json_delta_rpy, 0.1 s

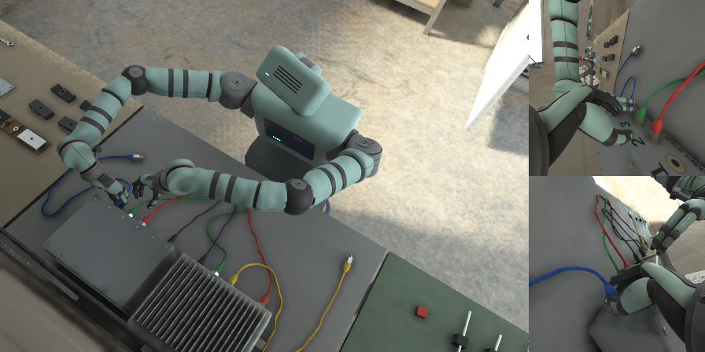R 593 -332 54, 18 7 -98, -15 99 5, 11, tips 16 31 103, 25 55 106, 6 55 106. L 568 -228 139, 47 -10 -87, 21 98 0, 34, tips 13 -16 104, 20 -62 105, 5 -63 105. Base. Camera 877 270 1141, -49 -22 -85, -54 84 9

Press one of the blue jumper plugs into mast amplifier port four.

{"right": {"grip": 0.01, "thumb": {"thumb_x": 0.1, "thumb_y": -1.5, "thumb_z": 1.5}, "index": {"index_x": 0.3, "index_y": 1.4, "index_z": 0.8}, "middle": {"middle_x": 0.5, "middle_y": 1.1, "middle_z": 0.2}}, "left": {"position": {"x": -0.3, "y": -0.2, "z": 0.4}}}
